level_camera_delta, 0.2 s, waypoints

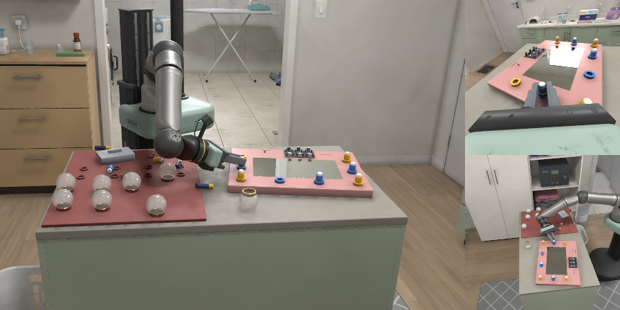R 32 510 1315, 82 35 45, 48 0 -88, 16. Base. Camera 563, 1 35 94, 100 -3 0

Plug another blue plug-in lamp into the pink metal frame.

R500511500500500500484 B500500500
